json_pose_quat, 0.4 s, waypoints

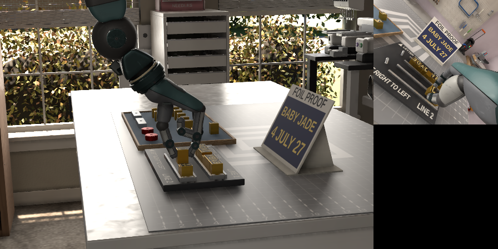R 70 -551 61, 0 0 -100, -1 -100 0, 6, tips 15 32 124, 16 62 125, 6 44 63. Base. Camera -991 -353 348, 96 -19 -22, -20 -98 -2
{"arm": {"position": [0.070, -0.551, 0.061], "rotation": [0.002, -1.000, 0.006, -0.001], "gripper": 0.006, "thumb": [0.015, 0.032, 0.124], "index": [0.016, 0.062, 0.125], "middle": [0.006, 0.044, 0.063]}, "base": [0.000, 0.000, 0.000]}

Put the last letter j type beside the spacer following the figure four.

{"arm": {"position": [0.068, -0.551, 0.043], "rotation": [-0.001, -1.000, 0.010, -0.002], "gripper": 0.000, "thumb": [0.016, 0.045, 0.120], "index": [0.017, 0.050, 0.121], "middle": [0.006, 0.044, 0.064]}}
